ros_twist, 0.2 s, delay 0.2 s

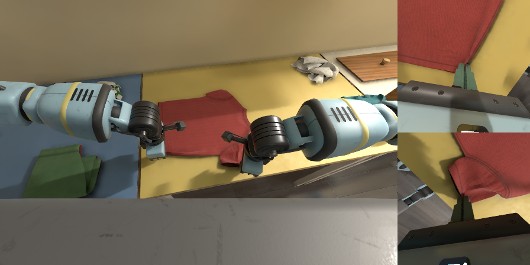R 369 -153 24, 5 1 -100, 97 -25 5, 2. L 417 131 14, 3 0 -100, -99 -15 -3, 3. Base. Head 0 58. Camera 189 0 517, 53 0 -85, 0 -100 0

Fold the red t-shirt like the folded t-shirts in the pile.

right_twist: {linear: {x: -0.024, y: -0.003, z: 0.001}, angular: {x: 0.00, y: -0.01, z: -0.15}}
right_gripper: {position: 0.005}
left_twist: {linear: {x: 0.000, y: 0.000, z: 0.000}, angular: {x: 0.00, y: 0.00, z: 0.00}}
left_gripper: {position: 0.006}
cmd_vel: {linear: {x: 0.000, y: 0.000}, angular: {z: 0.00}}
head: {pan: 0.00, tilt: 0.00}
